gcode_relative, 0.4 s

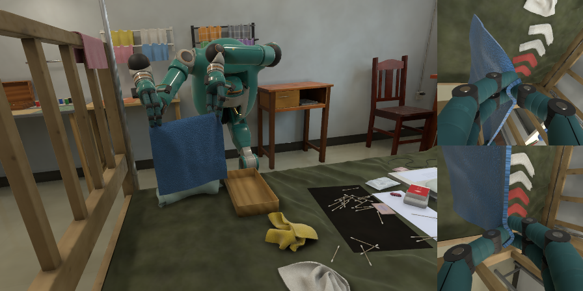R 685 -402 434, 66 13 -74, 73 16 67, 0, tips 0 -7 146, 12 3 147, -12 4 147. L 646 -201 433, 55 -16 -82, 81 35 47, 0, tips 0 5 145, 12 0 145, -12 -2 147. Base. Camera 1448 -365 597, -93 19 -32, 22 97 -6

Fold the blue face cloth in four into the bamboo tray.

T1 G91 G1 X0.5 Y-0.6 Z-18.4 A0.0 B0.0 C0.0 S0.1
T2 G91 G1 X-0.7 Y0.0 Z-19.0 A0.2 B0.5 C0.0 S0.0
